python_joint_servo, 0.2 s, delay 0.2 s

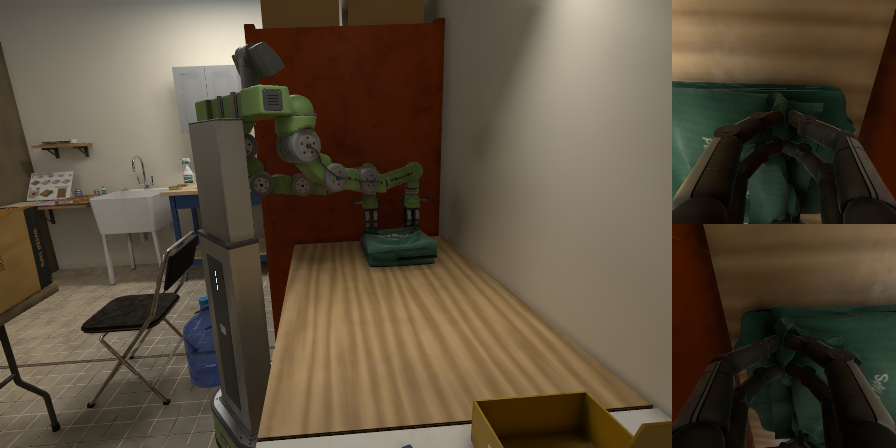R joints 1 47 21 29 148 114 -90, 699 -183 105, 7 9 -99, -61 -78 -11, 0, tips 18 -10 144, 18 6 144, -18 8 144, -18 -8 144. L joints -29 19 54 29 50 -128 -52, 537 -79 103, -5 -7 -100, 61 79 -8, 0, tips 19 9 145, 18 -7 144, -18 -6 143, -18 4 143. Torso joints 716. Base. Camera -583 -1180 533, 62 75 -25, 76 -65 -5
right.servo_j([0.011, 0.812, 0.373, 0.504, 2.578, 1.982, -1.562])
right.gripper.move(0.000)
right.move_thumb(0.018, -0.010, 0.144)
right.move_index(0.018, 0.006, 0.144)
right.move_middle(-0.018, 0.008, 0.144)
right.move_ring(-0.018, -0.008, 0.144)
left.servo_j([-0.507, 0.336, 0.934, 0.506, 0.880, -2.230, -0.913])
left.gripper.move(0.000)
left.move_thumb(0.019, 0.009, 0.145)
left.move_index(0.018, -0.007, 0.144)
left.move_middle(-0.018, -0.006, 0.143)
left.move_ring(-0.018, 0.004, 0.143)
torso.move(0.716)
base.move(0.000, 0.000, 0.000)

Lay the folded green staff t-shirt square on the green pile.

right.servo_j([-0.002, 0.904, 0.271, 0.447, 2.591, 1.907, -1.517])
right.move_thumb(0.018, 0.009, 0.134)
right.move_index(0.018, -0.020, 0.127)
right.move_middle(-0.018, -0.021, 0.127)
right.move_ring(-0.018, 0.020, 0.128)
left.servo_j([-0.478, 0.376, 0.881, 0.485, 0.907, -2.195, -0.956])
left.move_thumb(0.018, -0.010, 0.134)
left.move_index(0.018, 0.020, 0.127)
left.move_middle(-0.018, 0.020, 0.128)
left.move_ring(-0.018, -0.020, 0.127)
